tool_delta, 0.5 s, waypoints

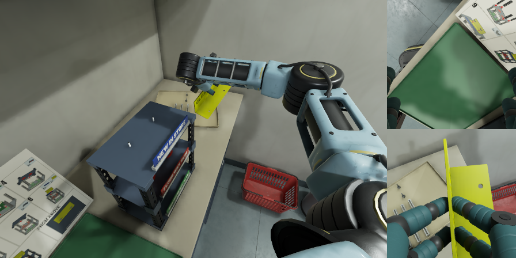R 63 377 636, 34 65 67, 79 19 -59, 0, tips 18 -7 129, 19 5 130, -19 9 130, -19 -4 130. L -487 455 -57, 8 100 3, -38 0 93, 112, tips 19 66 131, 19 -66 131, -19 -66 131, -19 66 131. Base. Head -32 44. Camera 1576, 0 70 72, 100 0 0

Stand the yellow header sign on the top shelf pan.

R516412341504526485500t500519489i500468475m500468478r500527481 L501500500t500500500i500500500m500499500r500500500 B500500500
